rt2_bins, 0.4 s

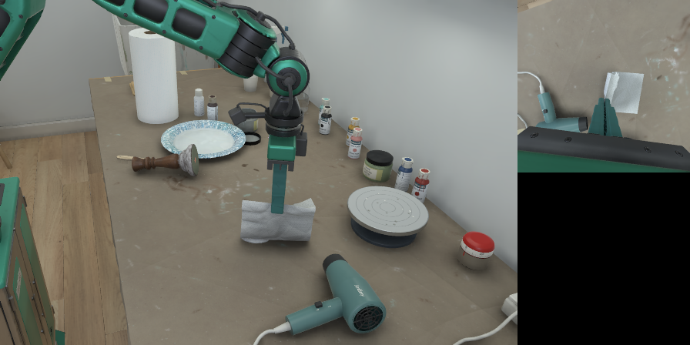R 874 -264 882, 0 0 -100, 42 91 0, 2. Camera 562 -934 1400, 32 80 -51, 94 -35 4

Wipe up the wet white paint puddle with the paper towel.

0 123 118 115 128 128 128 255
